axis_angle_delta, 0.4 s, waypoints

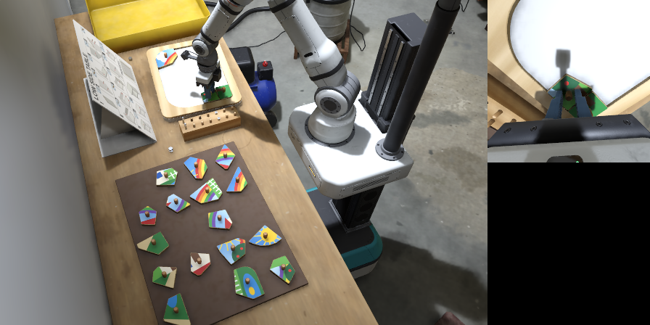R 371 -343 905, 0 0 -100, -65 -76 0, 22. Base. Camera 652 827 2078, -20 -56 -80, -94 34 -1

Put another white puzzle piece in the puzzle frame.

position: 0.0 0.0 0.2; rotation: -0.34 0.60 0.73 0.6; gripper: 3.0
base: 0.0 0.0 0.0
